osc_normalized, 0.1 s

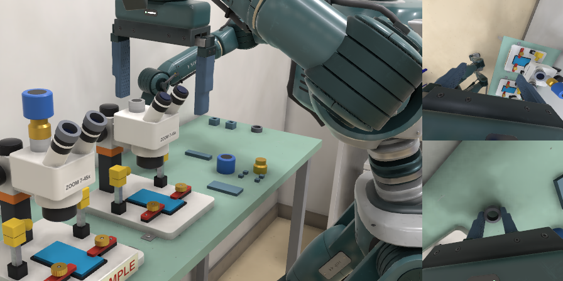R 486 -226 4, 0 0 -100, -69 -72 0, 35. L 329 366 351, 1 0 -100, 94 -35 1, 110. Base. Camera 175 1018 541, 12 -93 -35, -99 -15 4

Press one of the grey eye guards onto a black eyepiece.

[-0.040, 0.043, 0.117, -0.034, -0.028, 0.064, 1.00, 0.000, 0.000, 0.000, 0.000, 0.000, 0.000, -1.00, 0.000, 0.000, 0.000]
